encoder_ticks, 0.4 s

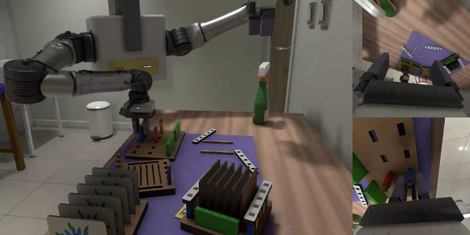R joints 82 28 -100 130 76 -84 138, 337 -60 64, 0 0 -100, -57 -82 0, 24. L joints 131 60 -107 105 114 -103 -63, 450 340 378, 0 0 -100, 95 -31 0, 94. Torso joints 365. Base. Camera 1218 -311 413, -87 38 -32, 41 91 -3
2977,2362,913,3522,2909,1087,3617,24,3535,2728,834,3246,3347,876,1334,94,365,0,0,2048

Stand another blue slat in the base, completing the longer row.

2977,2362,913,3523,2908,1085,3619,2,3535,2728,834,3246,3347,876,1334,94,365,0,0,2048
